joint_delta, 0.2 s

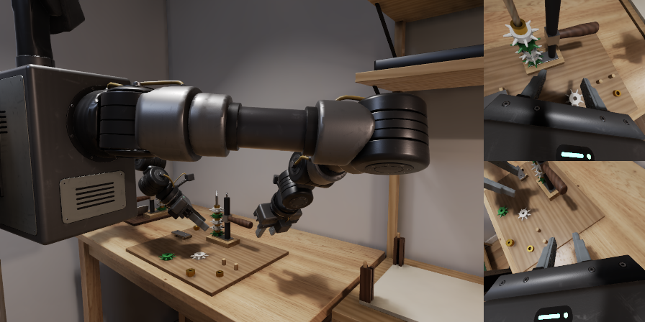R joints 84 70 -106 123 -28 -6 -103, 483 -272 127, 40 58 -71, 83 -56 0, 32. L joints 81 17 -103 117 -44 -49 -54, 503 -29 108, 52 -48 -71, -68 -73 0, 67. Torso joints 802. Base. Camera -258 -667 418, 84 53 -11, 53 -84 -2

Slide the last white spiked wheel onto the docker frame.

R479476494498502541432500 L441512480499611509332500 B500500500
